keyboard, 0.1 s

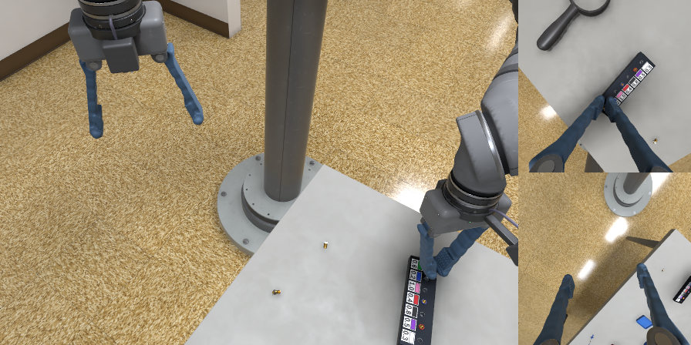R -157 402 406, 0 100 0, 98 0 19, 124. L 276 587 269, 3 99 -15, -98 0 -20, 3. Camera 628, 0 79 61, 100 0 0

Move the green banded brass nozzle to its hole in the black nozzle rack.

L> f1
